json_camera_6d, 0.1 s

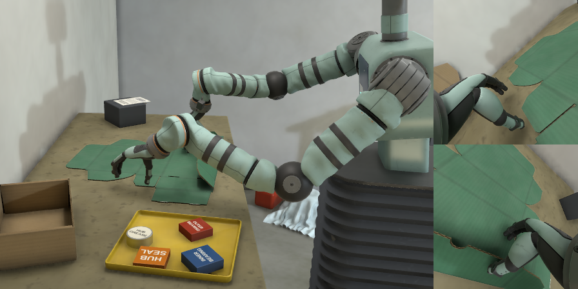R -56 6 1485, 36 92 17, -84 25 48, 62, tips 11 0 104, 18 75 105, 3 75 105. L -215 81 1247, -22 83 51, 96 27 -4, 64, tips 12 -1 105, 17 -78 105, 4 -78 105. Base. Camera 537, 4 -94 -34
{"right": {"position": [-0.056, 0.006, 1.485], "rotation": [-0.397, 0.313, -0.863, -0.844, 0.246, 0.477], "gripper": 0.062, "thumb": [0.011, 0.000, 0.104], "index": [0.018, 0.075, 0.105], "middle": [0.003, 0.075, 0.105]}, "left": {"position": [-0.215, 0.081, 1.247], "rotation": [0.172, -0.484, 0.858, 0.961, 0.275, -0.037], "gripper": 0.064, "thumb": [0.012, -0.001, 0.105], "index": [0.017, -0.078, 0.105], "middle": [0.004, -0.078, 0.105]}, "base": [0.000, 0.000, 0.000]}

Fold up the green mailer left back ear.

{"right": {"position": [-0.055, 0.014, 1.488], "rotation": [-0.399, 0.321, -0.859, -0.835, 0.260, 0.485], "gripper": 0.061, "thumb": [0.013, 0.002, 0.104], "index": [0.018, 0.076, 0.105], "middle": [0.003, 0.075, 0.105]}, "left": {"position": [-0.216, 0.084, 1.247], "rotation": [0.155, -0.487, 0.860, 0.963, 0.267, -0.023], "gripper": 0.064, "thumb": [0.012, -0.001, 0.105], "index": [0.017, -0.077, 0.105], "middle": [0.004, -0.078, 0.105]}, "base": [0.000, 0.000, 0.000]}
